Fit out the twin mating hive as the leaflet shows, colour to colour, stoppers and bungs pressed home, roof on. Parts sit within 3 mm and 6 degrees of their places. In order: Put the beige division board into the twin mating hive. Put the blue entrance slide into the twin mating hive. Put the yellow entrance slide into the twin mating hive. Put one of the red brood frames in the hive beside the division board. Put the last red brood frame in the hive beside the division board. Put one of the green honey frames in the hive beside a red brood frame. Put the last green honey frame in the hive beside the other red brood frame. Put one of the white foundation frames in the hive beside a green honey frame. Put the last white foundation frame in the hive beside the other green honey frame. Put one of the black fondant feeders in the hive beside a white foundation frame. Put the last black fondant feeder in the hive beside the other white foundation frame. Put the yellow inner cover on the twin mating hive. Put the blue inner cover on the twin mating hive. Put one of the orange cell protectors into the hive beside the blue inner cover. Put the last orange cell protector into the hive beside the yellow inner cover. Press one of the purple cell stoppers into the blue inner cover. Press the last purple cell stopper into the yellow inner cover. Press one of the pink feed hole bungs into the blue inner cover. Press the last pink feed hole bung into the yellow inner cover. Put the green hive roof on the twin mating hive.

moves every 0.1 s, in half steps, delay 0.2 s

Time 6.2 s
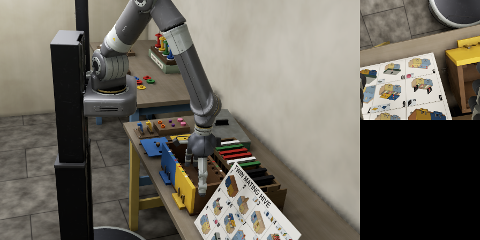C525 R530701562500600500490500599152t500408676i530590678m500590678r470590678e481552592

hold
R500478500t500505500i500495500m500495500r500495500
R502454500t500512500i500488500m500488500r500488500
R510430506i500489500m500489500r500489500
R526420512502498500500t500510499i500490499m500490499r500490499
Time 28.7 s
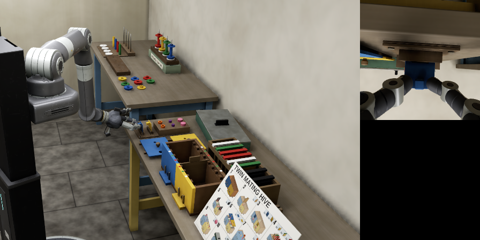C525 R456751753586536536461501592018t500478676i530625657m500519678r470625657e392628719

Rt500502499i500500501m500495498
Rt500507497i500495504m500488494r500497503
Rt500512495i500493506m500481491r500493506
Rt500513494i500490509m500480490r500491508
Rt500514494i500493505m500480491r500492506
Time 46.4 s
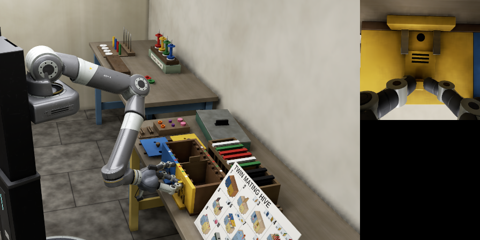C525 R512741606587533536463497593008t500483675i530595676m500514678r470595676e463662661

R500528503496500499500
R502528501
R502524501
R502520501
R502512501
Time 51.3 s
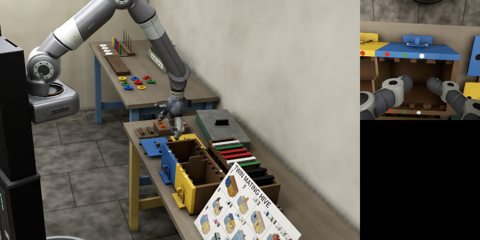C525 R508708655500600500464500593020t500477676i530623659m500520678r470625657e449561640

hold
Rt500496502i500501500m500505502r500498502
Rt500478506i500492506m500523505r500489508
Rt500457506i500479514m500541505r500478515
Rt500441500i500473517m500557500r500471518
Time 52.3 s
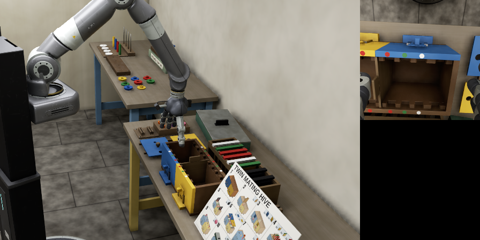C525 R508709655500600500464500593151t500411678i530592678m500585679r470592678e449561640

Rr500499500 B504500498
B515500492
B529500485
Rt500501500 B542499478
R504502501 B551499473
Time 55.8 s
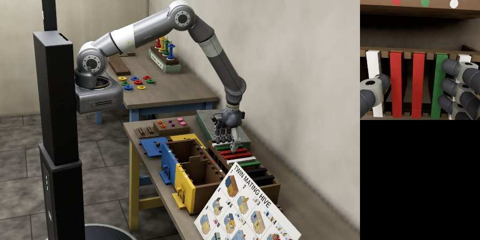C525 R569725669500600500465500594071t500445676i530537678m500540678r470539678e506581657

Rt500512500i500488500m500488500r500488500
Rt500512500i500489500m500488500r500488500
Rt500512500i500495500m500495500r500495500
Rt500512500i500496500m500495500r500495500
Rt500512500m500496500
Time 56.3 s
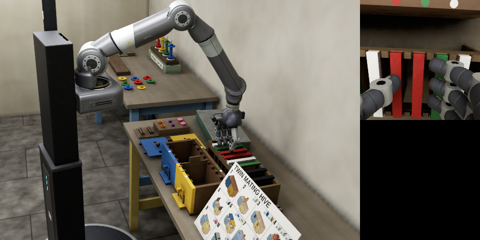C525 R569725669500600500465500594037t500462676i530520678m500522678r470521678e506581657

Rt500512500
Rt500502500i500499500r500498500
Rt500501500r500499500
R500504500t500502500
R500516500t500509498i500497499m500496499r500497499
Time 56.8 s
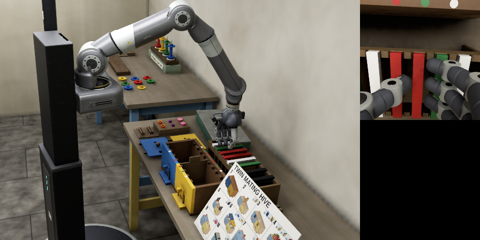C525 R569725669500600500465500594020t500475676i530517678m500518678r470517678e506581657

R500524500t500505500i500501500m500499500r500501500
R500526500t500505498i500498499m500498499r500498499
R499520502t500500501i500502500m500502500r500502500
R499510502
R500502500t500500501
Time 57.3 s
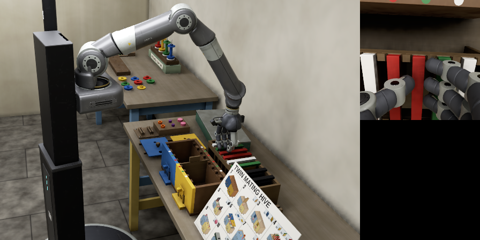C525 R569730669500600500465500594011t500481675i530516677m500515677r470516678e508584658

hold
Rt500505500i500496501m500496501r500496501
Rt500505500m500496500r500496500
Rt500505500i500495500m500495500r500495500
Rt500505500i500494500m500494500r500494500
Rt500505500i500494500
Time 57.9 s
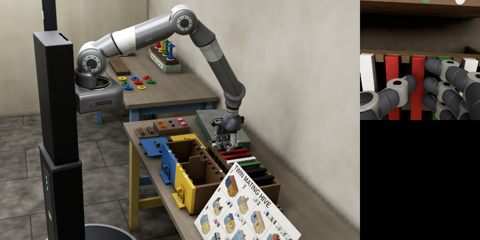C525 R569731669500600500465500594007t500484676i530515679m500514678r470515678e508585658

Rt500505500i500495500m500495500r500495500
Rt500504499i500498499m500498499r500498499
Rt500511495i500494497m500493497r500494497
Rt500519490i500490495m500489495r500490495
Rt500523487i500487494m500487494r500487494
hold
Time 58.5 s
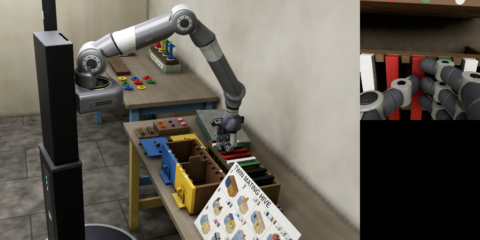C525 R569731669500600500465500594000t500489676i530509678m500509678r470509678e508585658

R500496500
R500480500
R500456500
R500430500
R498412499
R498404499
R496402498
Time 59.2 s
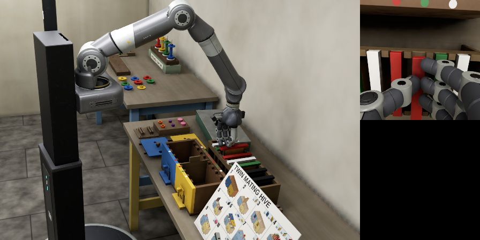C525 R570722669500600500465500594000t500489676i530509678m500509678r470509678e505579657

R487404494e455442500
R470418483
R443448470
R424476456
R415492452
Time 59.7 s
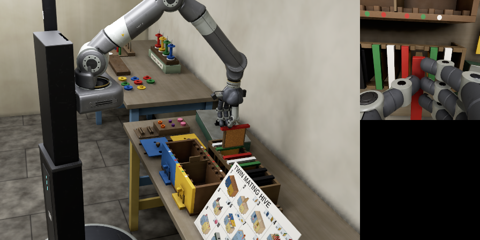C525 R566696667501600500465500594000t500489676i530509678m500509678r470509678e492562656

R413498451
R412500452
R413500451
R413500451
R416502452
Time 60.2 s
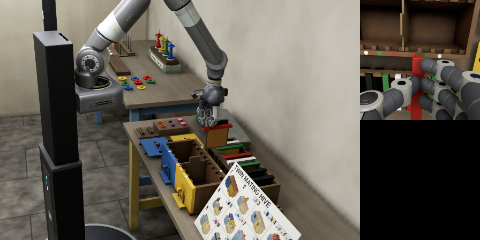C525 R543693654501600500465500594000t500489676i530509678m500509678r470509678e479549649

R423508458
R437514465
R465522481
R488524492
R498514499
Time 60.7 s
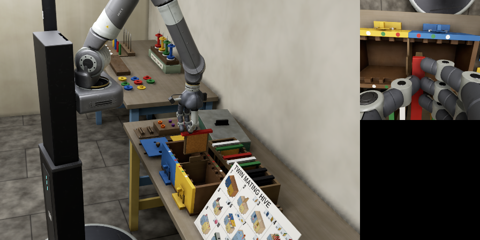C525 R521695642501600500465500593000t500489676i530509678m500509678r470509678e468542643

hold
hold
hold
R503516499
R503536499
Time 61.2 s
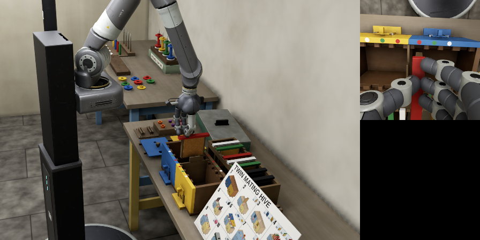C525 R520698641500600500465500594000t500489676i530509678m500509678r470509678e470544643

R502556501
R502572501500498500500
R500578500
R500576500
R500560500
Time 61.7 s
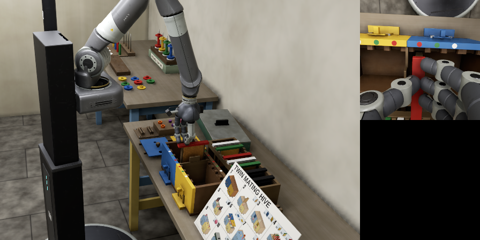C525 R520710641500600500464500593000t500489676i530509678m500509678r470509678e481551642

R500544500499500497500
R498530499
R498522499
R500512500
hold
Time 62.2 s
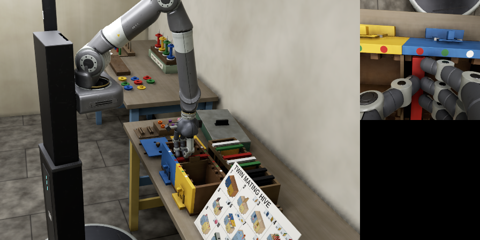C525 R520726641500600500464500593000t500489676i530509678m500509678r470509678e493562642

hold
Rt500522488r500488495
Rt500516491i500492496m500492496r500492496
Rt500502497i500501499m500501499r500501499
Rt500493500i500508500m500507500r500507500
Rt500491500i500509500m500508500r500508500
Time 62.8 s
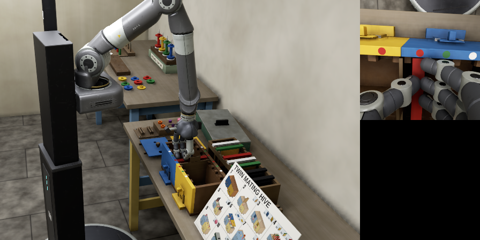C525 R520727641501600500464501593000t500489676i530509678m500509678r470509678e494563642

Rt500489502r500507501
Rt500491501i500503500
Rt500493501r500501500
R500496500
R500480500
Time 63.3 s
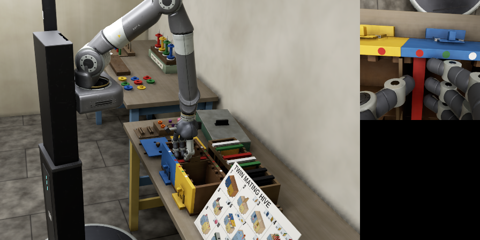C525 R520727641501600500464501593014t500479676i530518678m500517678r470517678e494563642

R502462501
R506444501500506500500t500500501
R513436504500516500500t500501500e455458514
R524450510502532501500t500503500e471472524
R538472514502548501500t500504499e494492530
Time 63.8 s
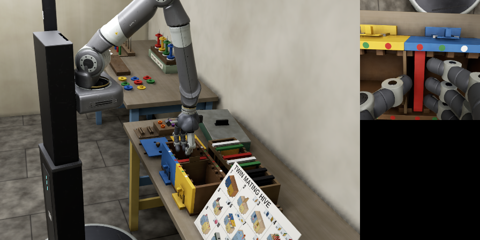C525 R521718641501600500467501595018t500476676i530518678m500518678r470517678e488557642

R552492517499566502500e513510537
R564502520499580502500e525522545
R567504522500586500500t500501500e528528552
R569504523500588500500
R569504523500590500500
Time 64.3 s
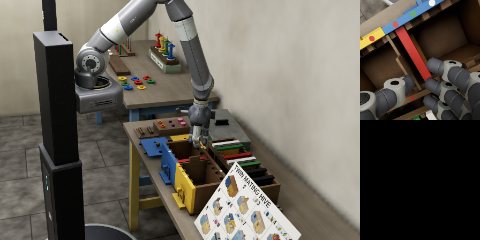C525 R534713646500600500526500596014t500480676i530518678m500518678r470517678e487556651

R569506523501590498500
R569506523499588497500
R567504522498588499500
R566504524500590500500
R569504523501590498500
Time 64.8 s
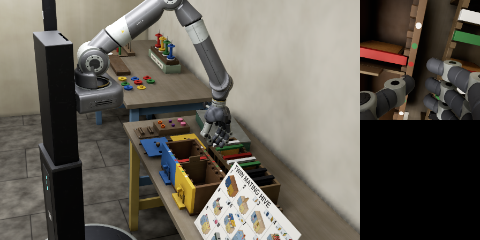C525 R554714652500600500591500542014t500480676i530518678m500518678r470517678e494566666

R570504521501588498500
R569504523501588498500
R566506524498588499500e518566549
R567506522498588499500e518572545
R565508521499584497500e518568531
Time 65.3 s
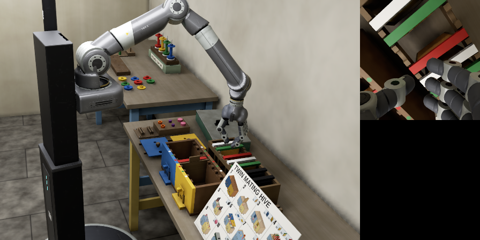C525 R573715658499600500591501458014t500480676i530518678m500518678r470517678e500581680

R558512517501576498500e517564520
R544524515501560498500
R531534510501542498500
R518536504501524498500
R509532500499510497500
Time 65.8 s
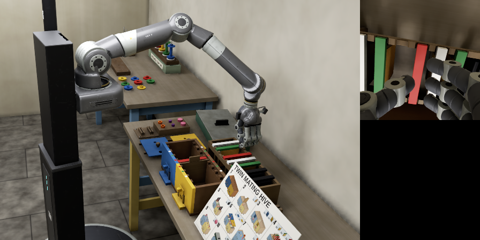C525 R588720664499600500543500410014t500480676i530518678m500518678r470517678e506600688

R503518499
hold
hold
hold
R500514500
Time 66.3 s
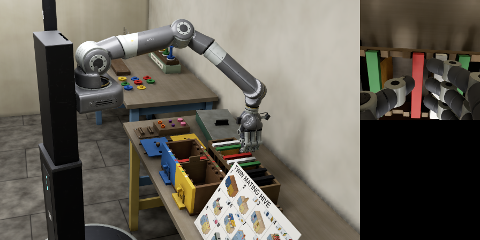C525 R590725664500600500536500407014t500480676i530518678m500518678r470517678e508607688

R499526502
R500528500
R500522500
R498514499
hold
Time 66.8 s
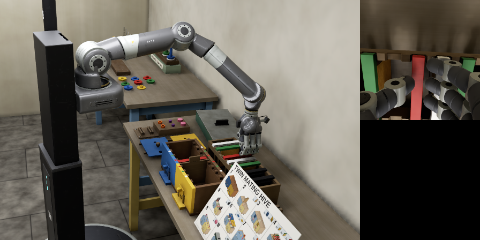C525 R590730664500600499536499407014t500480676i530518678m500518678r470517678e508609688

hold
Rt500504500i500496500m500496500r500496500
Rt500505500m500495500r500495500
Rt500505500i500496500
R500500500t500505500i500495500m500495500r500495500
Rt500505500m500495500r500495500
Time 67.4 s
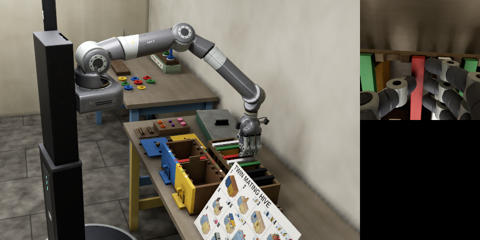C525 R590731664500600500536500407007t500483676i530515678m500514678r470514678e509610688

Rt500505500i500495500m500495500r500495500
Rt500505500i500495500m500496500r500496500
Rt500503498i500498499m500498499r500498499
Rt500510495i500496498m500495497r500495497
Rt500518490i500492495m500490495r500491495
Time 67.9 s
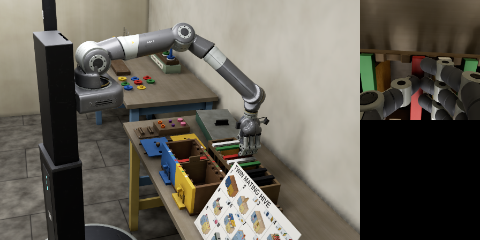C525 R590731664500600500536500407000t500488676i530509678m500509678r470509678e509610688

Rt500523488i500489495m500488495r500488495
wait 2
R500480500
R500456500r500488494
R500426500
R499408502
R500396500
R499394497
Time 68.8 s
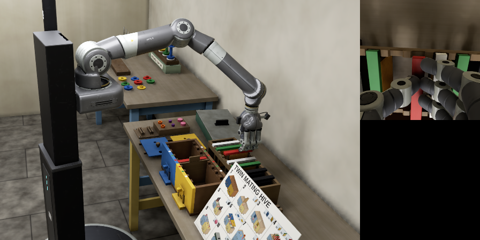C525 R590722664500600500536499407000t500489676i530509678m500509678r470509678e507604688

R487396491e472440502
R471404481e467436504
R445432466e462432501
R424462451e461432499
R412486444e462438495
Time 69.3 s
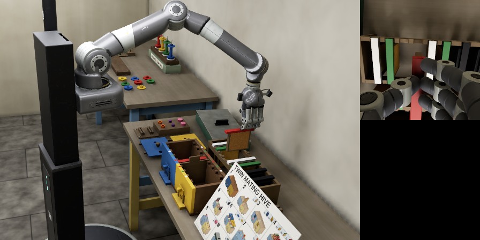C525 R587694662501600500536499407000t500489676i530509678m500509678r470509678e499586689

R411496441e465444490
R408500442e467452486
R408500442e468454484
R410500443e469456481
R414502444e475462479
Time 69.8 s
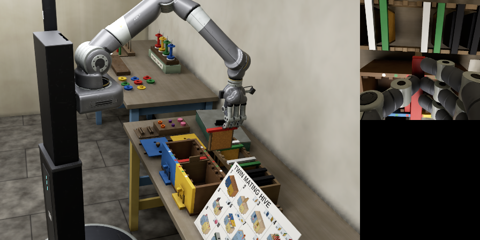C525 R563689647501600500536500407000t500489676i530509678m500509678r470509678e488569687

R427520453
R449536468
R475542483
R494536495
R498520499
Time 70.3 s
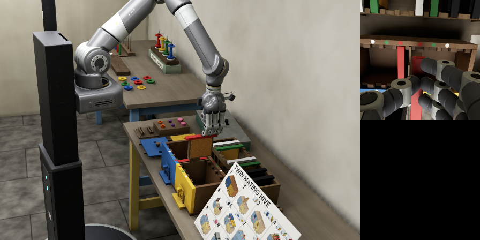C525 R542695633501600500536500407000t500489676i530509678m500509678r470509678e484561681

hold
hold
hold
R502516501
R500536500
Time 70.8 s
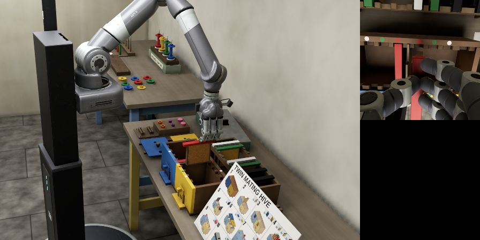C525 R541698633500600500536500407000t500489676i530509678m500509678r470509678e486562681

R499556502
R500572500
R500580500
R500576500
R499560502
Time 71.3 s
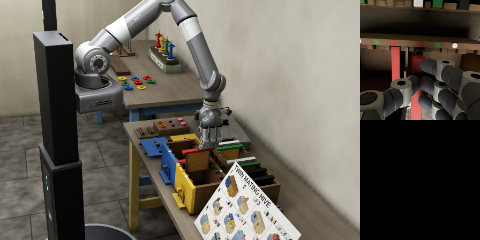C525 R541710633500600499536500407000t500489676i530509678m500509678r470509678e492569680

R497544501
R498530499
R500522500
R500512500
hold
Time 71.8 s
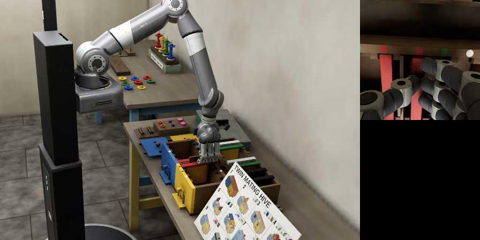C525 R541727633500600499536500407000t500489676i530509678m500509678r470509678e501579677

hold
Rt500522488
Rt500515492i500493497m500493496r500493496
Rt500502497i500502499m500502498r500502498
Rt500493500i500508500m500508500r500508500
Rt500491501i500508501r500508501
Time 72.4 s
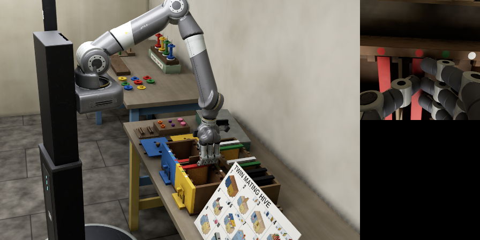C525 R541728633500600500536500407000t500489675i530509678m500509678r470509678e501579677

Rt500489502i500507501m500506501r500507501
Rt500490502i500503501
Rt500492501i500501500r500501500
R497498501t500494501
R497482501t500496501
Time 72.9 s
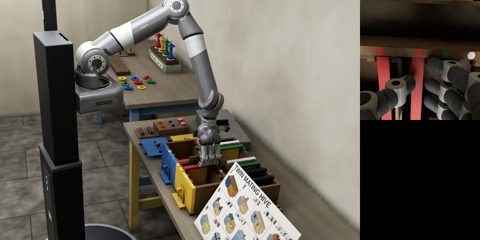C525 R541728633500600500536500407014t500480676i530518678m500517678r470518678e501579677

R500462500
R508440502t500499500e474470516
R520430505t500501500
R550450511t500503499
R582480515t500504499
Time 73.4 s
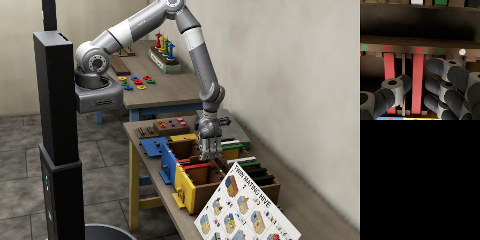C525 R543716634500600500536499407018t500476676i530518678m500518678r470518678e496573680

R596500518
R598508519
R593508519
R593508519t500501500
R597510521
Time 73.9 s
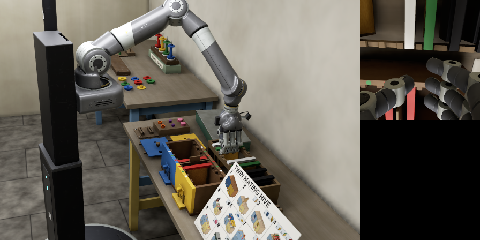C525 R565714638499600499536500407015t500479676i530518678m500518678r470518678e500582682

R593514519
R577528515
R557542510
R532542507
R513532502
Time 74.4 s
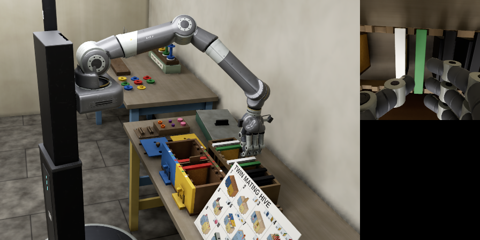C525 R589719643499600499536500407014t500480676i530518678m500518678r470518678e510600678

R502516501
hold
R500500500
hold
hold
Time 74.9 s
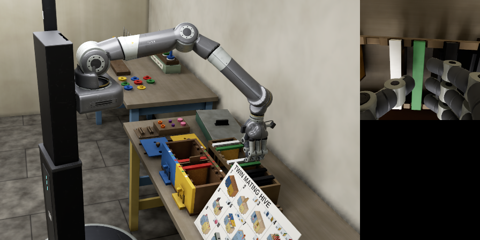C525 R592725644500600499536500407014t500480676i530518678m500518678r470518678e512607676

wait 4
R500512500
R498526499e504520502
R498528499e504520500
R500522500e504514497
R500512500e503510499
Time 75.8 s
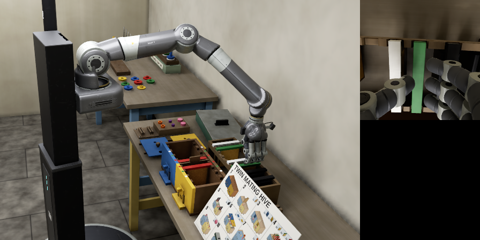C525 R592729644500600500536500407014t500480676i530518678m500518678r470518678e513610676

Re500502500
hold
Rt500504500i500496500m500496500r500496500
Ri500495500m500495500r500495500
Rt500504500i500495500m500495500r500495500
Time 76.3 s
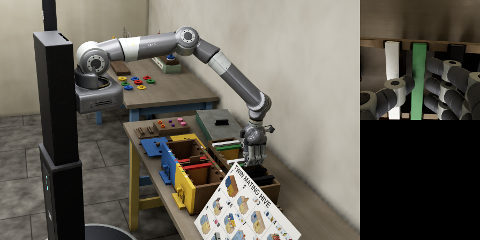C525 R592731644500600500536500407014t500480676i530518678m500518678r470518678e513611676

R500500500t500504500i500495500m500495500r500495500
Rt500504500i500495500m500495500r500495500
Rt500504500i500495500m500495500r500495500
Rt500504500i500496500m500496500r500496500
Rt500504500r500497500
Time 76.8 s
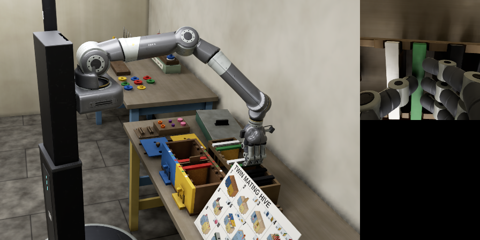C525 R592731644500600500536500407002t500486676i530511678m500511678r470511678e513611676

Rt500504498i500498499m500497499r500498499
Rt500512494i500493497m500493497r500494497
Rt500520489i500489494m500488494r500489494
R500498500t500522488i500488494m500488494r500488494
R500482500
R500460500
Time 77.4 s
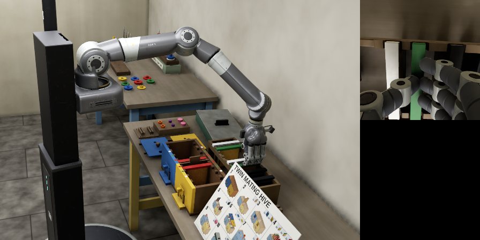C525 R592731644500600500536500407000t500488676i530508678m500508678r470508678e513611676

R500434500
R498416499
R499404502
R497400501e480446508
R489402495e478446509
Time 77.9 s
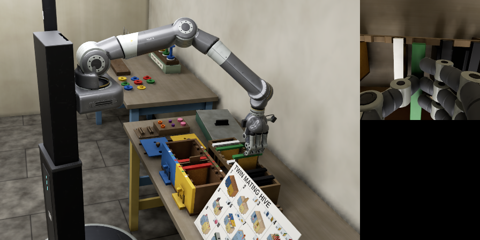C525 R592715643501600499536499407000t500488676i530508678m500508678r470508678e511602677

R476412490
R448440479
R422470468
R408490464
R407496463
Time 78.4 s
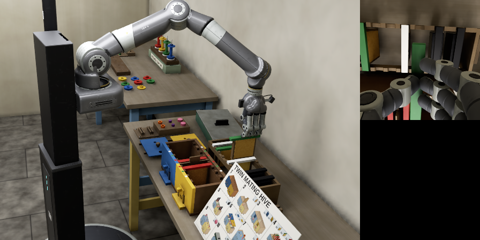C525 R583694640501600500536499407000t500488676i530508678m500508678r470508678e503585679

R408498464
R408500464e468456498
R407500463e469460496
R408500464
R417504466
